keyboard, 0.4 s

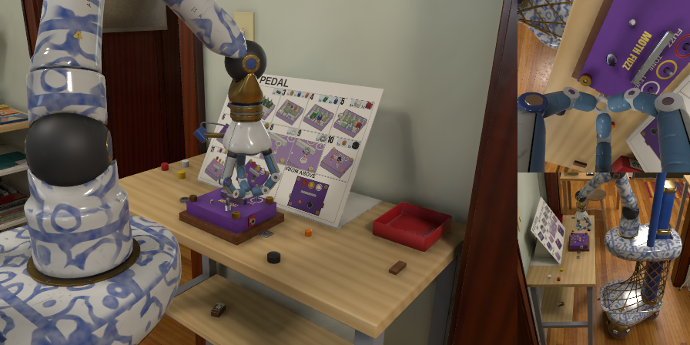R -21 349 849, 1 100 -1, 69 0 73, 16, tips 0 -18 132, 12 6 133, -13 8 132. Base. Camera 432, 0 34 94, 100 0 0

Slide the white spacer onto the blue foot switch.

> a33 f11 w17 q1 x15 index 1 1 1 middle -1 1 1
